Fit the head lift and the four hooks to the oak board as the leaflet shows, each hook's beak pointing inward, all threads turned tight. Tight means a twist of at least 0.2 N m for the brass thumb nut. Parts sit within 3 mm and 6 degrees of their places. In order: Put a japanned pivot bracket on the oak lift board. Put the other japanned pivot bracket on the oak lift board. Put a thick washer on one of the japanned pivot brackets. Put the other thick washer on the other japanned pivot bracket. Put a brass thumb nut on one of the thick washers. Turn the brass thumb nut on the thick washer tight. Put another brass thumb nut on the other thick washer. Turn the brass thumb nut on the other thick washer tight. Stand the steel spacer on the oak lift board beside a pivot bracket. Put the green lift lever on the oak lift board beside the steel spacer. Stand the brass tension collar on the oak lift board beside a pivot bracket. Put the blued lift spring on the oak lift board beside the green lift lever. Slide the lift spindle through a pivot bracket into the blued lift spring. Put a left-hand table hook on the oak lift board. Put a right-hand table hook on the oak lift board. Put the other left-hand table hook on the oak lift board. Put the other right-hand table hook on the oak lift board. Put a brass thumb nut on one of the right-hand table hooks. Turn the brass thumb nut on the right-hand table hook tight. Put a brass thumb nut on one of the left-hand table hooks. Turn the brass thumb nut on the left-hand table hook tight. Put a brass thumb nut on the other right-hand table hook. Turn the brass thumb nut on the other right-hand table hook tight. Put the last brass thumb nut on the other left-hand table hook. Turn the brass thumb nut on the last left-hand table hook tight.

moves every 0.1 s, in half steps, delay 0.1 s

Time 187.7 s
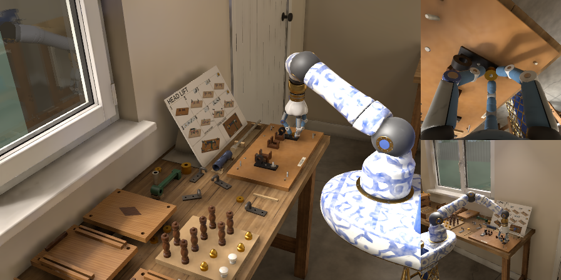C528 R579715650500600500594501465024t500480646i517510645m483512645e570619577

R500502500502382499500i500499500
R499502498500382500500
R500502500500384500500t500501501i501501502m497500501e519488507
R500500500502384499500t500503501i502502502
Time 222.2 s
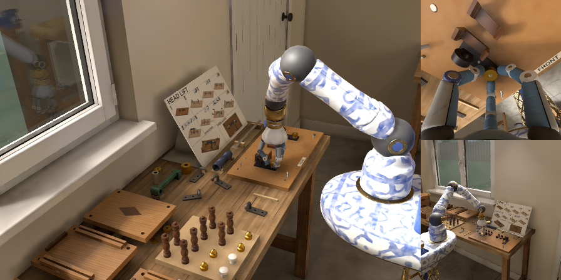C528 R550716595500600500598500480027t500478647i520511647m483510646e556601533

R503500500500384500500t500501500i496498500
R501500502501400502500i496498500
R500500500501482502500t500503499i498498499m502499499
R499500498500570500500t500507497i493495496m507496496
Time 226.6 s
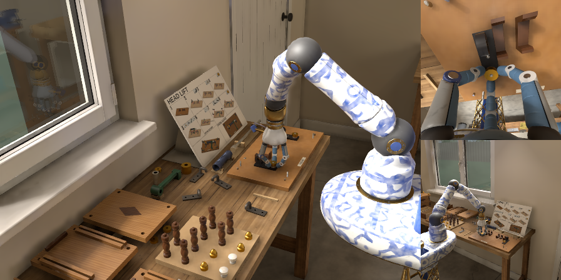C528 R551716594501600500590499543024t500480647i518511647m484509647e560597537

R499500498500570500500t500505497i493495496m506496496
R497500500499610498500t500510495i487492493m511493493
R498500501499618498500t500508497i489494495m509494495e466530471
R498498501500618500500t500502500i497499499m502498499
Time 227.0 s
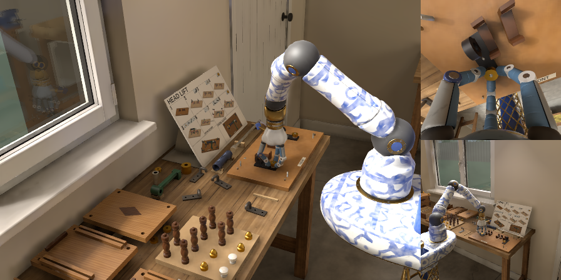C528 R550716594501600500600499495020t500481646i517509646m487509645e559598535

R500498500500600500500t500499501i502501501m499501501
R501498502500518500500t500498501i503502501m498501501
R501498502500430500500t500497500i503502500m498501500
R502498499500390500500m498501500e524476519
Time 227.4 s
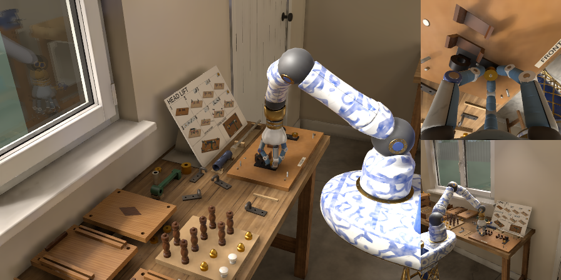C528 R550716594501600500591499459024t500479647i519511647m485509646e555602532

R502500499501382502500t500504500i497498500m501499501
R502502499501382502500t500503499i497499499m501499500
R503500500500400500500t500507498i492496497m507496497
R500498500500484500500t500502499i498498499m502498499
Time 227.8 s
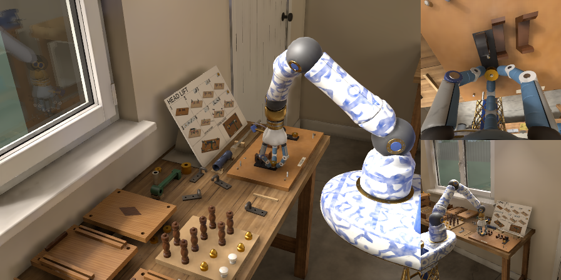C528 R551716594500600500590500543023t500480647i518511646m485509646e561596537

R499498498500570500500t500507498i493494497m506496497
R499498498500608500500t500511495i488492494m510493494e468526472
R498500501500616500500t500509496i489494495m509493495
R498500501500618500500t500502499i497499499m502498499
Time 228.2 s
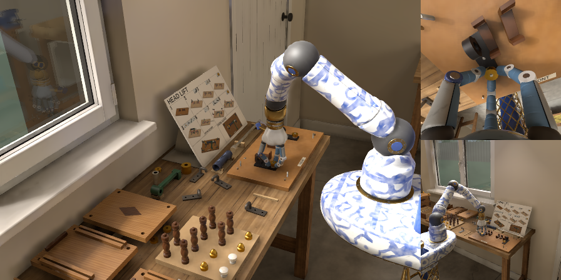C528 R550716594500600500600500495020t500482646i517509646m488509645e558598535

R500498503500600500500t500499500i501501500m498501500
R501498502500518500500t500498500i502502500m498501500
R502498499500430500500t500498500i503502500m498501500
R502498499500390500500t500498500m498501500
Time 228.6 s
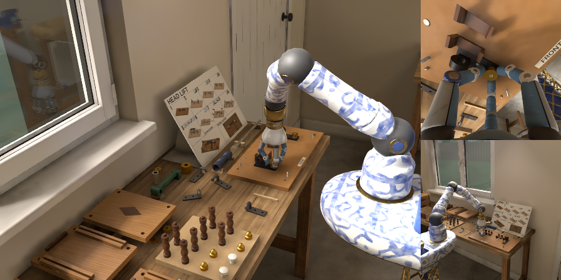C528 R550716594500600500591500459024t500479647i518511646m485510646e554602531

R502500499500384500500t500501500i498499500m500499501e524478522
R503500500500384500500t500501500i496498500
R503500500500400500500
R500500500500482500500t500501499i499499499m501499499
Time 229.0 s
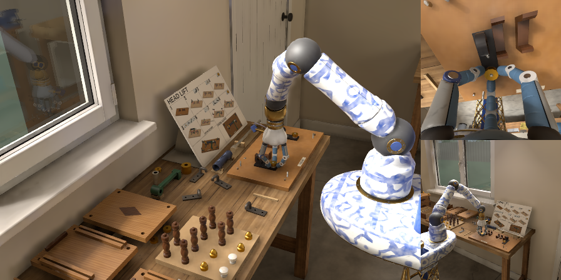C528 R551716594501600500590500543024t500479647i518512647m485509647e560597536

R499500498500570500500t500506498i495495497m506496497
R497500500500610500500t500510496i490492494m511493494
R498500501500616500500t500508497i490494495m509494495
R498500501500616500500t500501499i497499499m502498499
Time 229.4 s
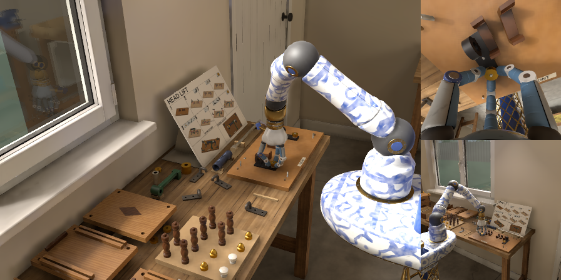C528 R551716594501600500600499495020t500481646i517509646m487508645e558598535

R498498501500600500500t500498501i501502501m498501501e474528475
R501498502500518500500t500497501i502502501m497501501
R502498499500430500500t500497500i502502500m498501500
R502500499500392500500
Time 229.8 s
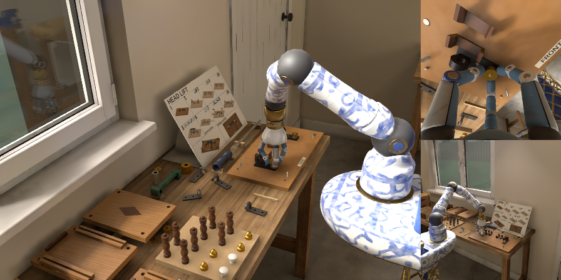C528 R550716594500600500591500459025t500478647i518511646m485509646e554603531

R502500499500384500500t500504500i498498500m501499500
R501500502500382500500i497498500
R501500502501400502500t500505500i501500500
R500500500501482502500t500502499i497498499m503498499
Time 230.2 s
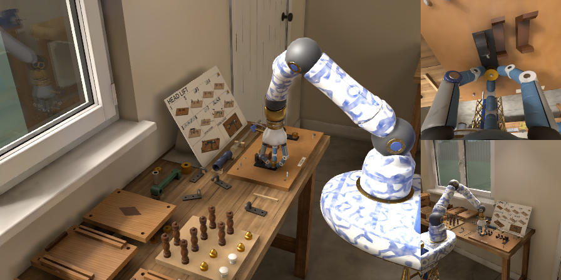C528 R551716594501600500594499535023t500480647i518511647m485509646e560597537

R500500497500570500500t500506497i491493496m508495496
R499500498499610498500t500509495i486491493m512493493e467528470
R498500501499618498500t500507497i489494495m509494495
R498498501500616500500t500502499i497499499m502499499
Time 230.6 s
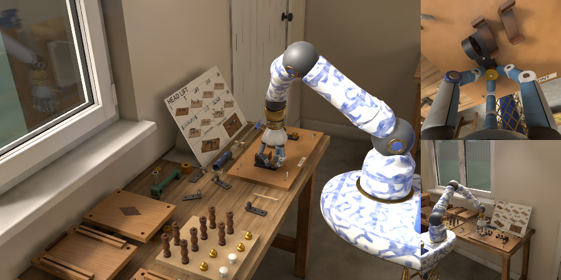C528 R551716594501600500600499495020t500481646i517509646m487508645e558599535

R500498503500600500500t500499501i501502501m498501501
R501498502500518500500t500498500i502502500m498501500
R502498499500430500500t500498500i503502500m498501500
R502498499500390500500t500498500i503502500m498501500e524476519
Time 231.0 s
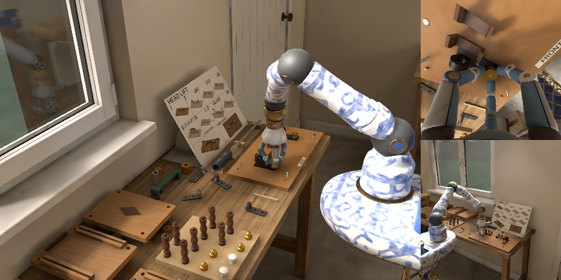C528 R550716594500600500591499459024t500479647i519511646m485509646e554602531

R502500499501384502500t500501500i497499500m500499501
R503500500501384502500t500501500i496498500
R503500500500400500500
R500500500500482500500t500502499i498498499m502499499
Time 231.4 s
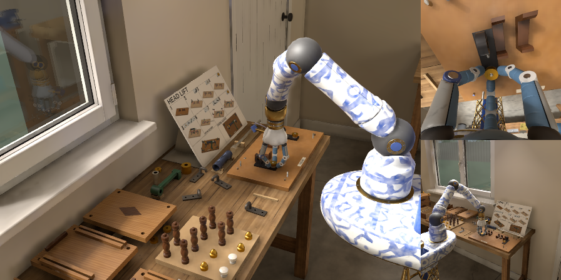C528 R551716594500600500594500535025t500479647i518511647m484509647e560597536

R497500500500570500500t500507497i493495496m508496496
R497500500500610500500t500511495i488492493m512493493e468526472
R497500500500618500500t500508497i489494495m509494495
R498500501500616500500t500501500i497499499m502498499
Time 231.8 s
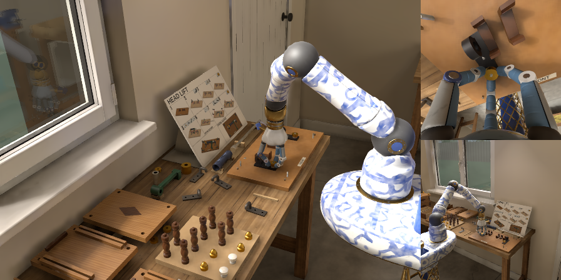C528 R551716594500600500600500495020t500481646i517510646m487508645e558599534

R500498503500608500500t500498501i501501501m498501501
R501498502500568500500t500497501i502502501m497501501
R500500500500524500500t500497500i503502500
Rm498501500
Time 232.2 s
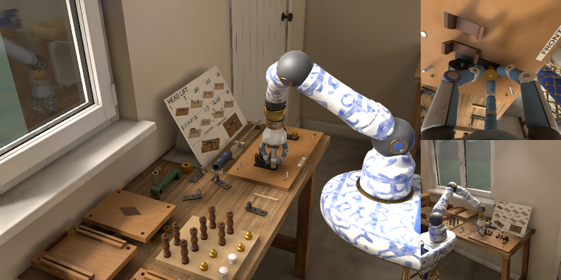C528 R550716594500600500578500437025t500478647i518511647m485509647e553603530

Ri501501500m498501500
R501500502500490500500m496502500
R501498502500450500500i500499500
R501494504500406500500i500499500e518480519
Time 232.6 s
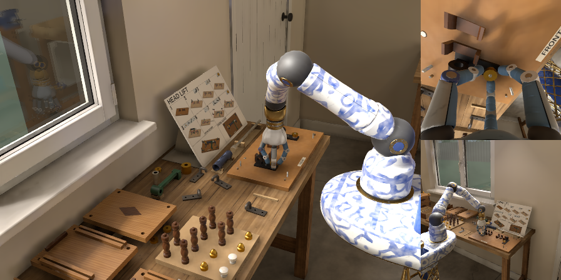C528 R550716595500600500582500443029t500477647i520512647m482510647e553603530

R500496503500386500500m499501500
R501502502500384500500t500503500i498499500m503499500
R503500500500384500500t500505500i496498500m504498500
R502498499500400500500t500505500i496498500m504498500
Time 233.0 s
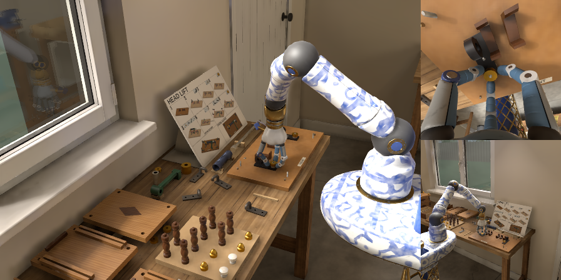C528 R551716595501600500597499524027t500478647i519511647m482511647e558599535

R502500499500482500500t500501499i499499499m501499499
R500500500498570501500t500504498i495496497m505497497
R499500498500610500500t500509495i489493494m510494494e470526473
R498500501500616500500t500508496i490495495
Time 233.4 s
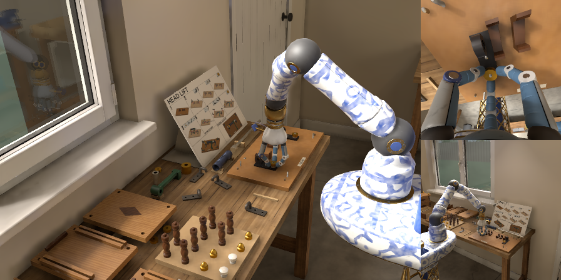C528 R551716595500600500598500518021t500480646i516509646m485509645e560597537

R498500501500616500500t500502499i498499499m502498499
R498498501500600500500t500498501i502501501m498500501
R498498501500518500500t500497501i503502501m498500501
R500498500500430500500t500497500i503502500m497500500e513486510
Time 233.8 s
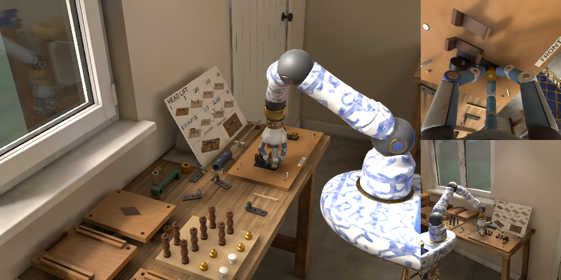C528 R550716595500600500585500448022t500480646i516510646m485510646e554603531

R503498500500390500500t500498500i502501500m498500500
R502500499500382500500t500503500i498499500m502499500
R502500499501384502500i497498501
R503500500501400502500t500504500
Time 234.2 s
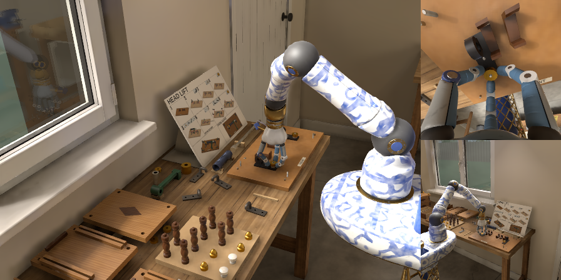C528 R550716595500600500597500525025t500479646i518511646m483510646e558598535

R500500500500482500500t500502499i498498499m502499499
R500500500499570498500t500507497i493495496m507496497
R500500500499610498500t500511494i487492492m512493493e468528472
R498500501500618500500t500509497i490494495m509493495
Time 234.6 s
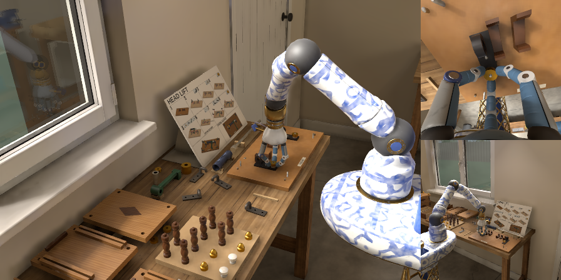C528 R551716595501600500598499518020t500481646i516509646m486509646e560597536

R498500501500616500500t500502499i497499499m502498499
R498498501500600500500t500498501i502501501m498501501
R498498501500522500500t500498500m498501500
R500498500500436500500t500497500i503501500m498501500
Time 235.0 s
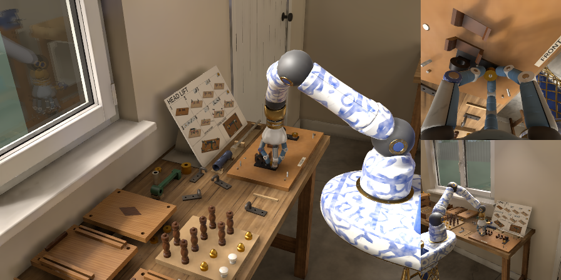C528 R550716595500600500585500447023t500480647i517510646m485511646e554603531

R502500499500398500500m498500500e520478517
R502502499501390502500t500503500i500499500m501498501
R502500499501390502500i500501500
R503498500500406500500t500505500m502498500
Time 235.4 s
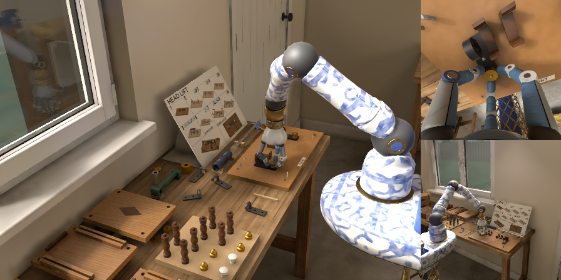C528 R550716595500600500598500519025t500480646i519510646m484510647e558599535

R500498500500484500500t500503499i495498499m504497498
R498500501500566500500t500507497i490494496m509495495
R500500500500602500500t500511494i485491492m514492492
R498500501500610500500t500508496i490494495m510493495e468528472
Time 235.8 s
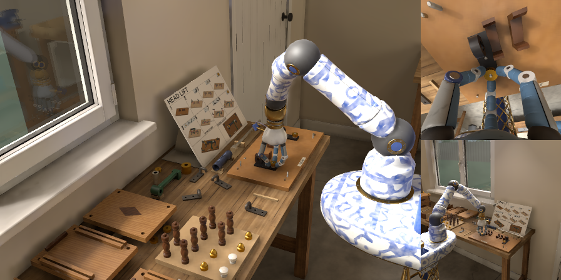C528 R550716595500600500599500513020t500481646i516509646m486510646e559598536

R498500501499610498500t500502499i497499499m502497499
R498498501499602498500t500499501i502501501m498500501
R500500503500564500500t500498500i502502500m498500500
Rt500498500i503502500m498500500
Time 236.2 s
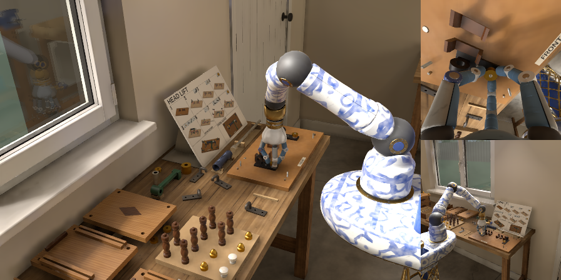C528 R550716595500600500580499440023t500480647i517510646m485511647e553604531

R500500500t500497500i503502500m498500499
R500500500500500500500i501501500m498500499
R500500500500492500500
R500498500500450500500
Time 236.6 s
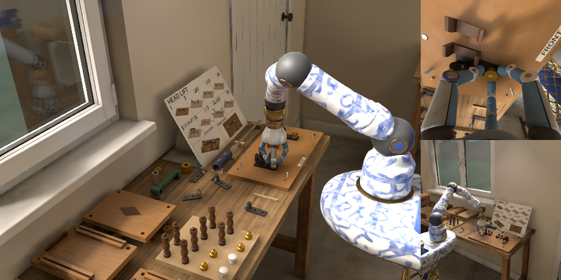C528 R550716595500600500578500438028t500477647i519512646m483512646e553604530

R502496499500406500500m498500500
R502498499500388500500m498500501
R502502499501384502500i501500501e525476521
R502502499501384502500
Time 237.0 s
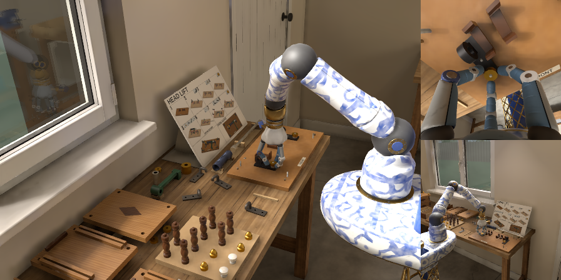C528 R550716595500600500600500503029t500477647i519512646m481512646e557600534

R503498500500392500500t500503500i499499500m502498500
R501498502500434500500t500505500i495497500m504497500
R500500500500478500500t500505500m505497500
Rt500500499i495497500m505497500
